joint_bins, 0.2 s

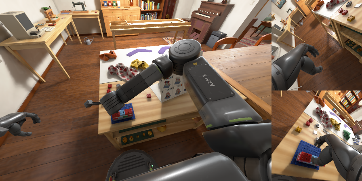R joints 102 9 -112 116 -124 86 -57, 399 19 109, 0 0 -100, 99 -16 0, 46, tips 14 14 124, 24 76 125, 6 76 125, -10 42 59, -22 41 54. L joints 65 103 -77 124 71 -41 26, 360 431 132, 0 0 -100, -100 9 0, 42, tips 15 -18 124, 24 -75 125, 7 -75 126, -10 -41 66, -21 -39 60. Torso joints 279. Base. Head -13 46. Camera 93 -15 587, 64 -16 -75, -23 -97 1

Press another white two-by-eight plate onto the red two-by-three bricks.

129 137 129 117 136 133 133 132 128 128 128 128 128 128 128 128 128 128 128 130 128 127 129 128 128 128 128 128 128 128 112 128 128 128 128 128 128 128 128 128 128 128 128 128 128 128 128 128 128 128 128 128
